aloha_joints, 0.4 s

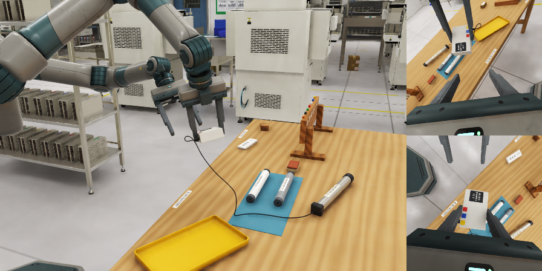R joints 127 -4 126 105 74 61 -158, 581 -473 194, 24 15 -96, 92 -34 18, 70. L joints 72 -3 -70 78 -99 60 -37, 595 -311 168, -1 -73 -68, -94 24 -23, 90. Torso joints 672. Camera 5 -1340 569, 51 79 -34, 84 -55 -2
[1.260, -0.050, -1.220, 1.367, -1.729, 1.055, -0.641, 0.70, 2.210, -0.065, 2.206, 1.833, 1.283, 1.061, -2.759, 0.54, 0.672]

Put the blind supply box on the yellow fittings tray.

[1.198, 0.074, -1.243, 1.502, -1.762, 1.038, -0.637, 0.70, 2.164, -0.118, 2.148, 1.860, 1.319, 1.040, -2.426, 0.47, 0.672]
